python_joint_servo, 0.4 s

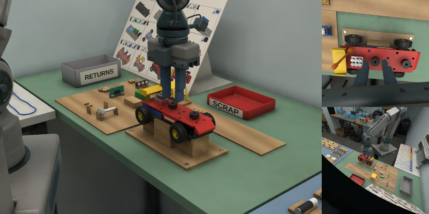R joints 26 23 -57 121 25 50 130, 167 -388 116, 0 0 -100, -75 -67 0, 27. Torso joints 432. Base. Camera -752 -260 476, 92 -10 -39, -11 -99 -1
arm.servo_j([0.457, 0.393, -1.003, 2.109, 0.439, 0.865, 2.264])
arm.gripper.move(0.027)
torso.move(0.432)
base.move(0.000, 0.000, 0.000)

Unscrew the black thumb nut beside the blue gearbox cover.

arm.servo_j([0.486, 0.423, -0.971, 2.128, 0.479, 0.827, 2.231])
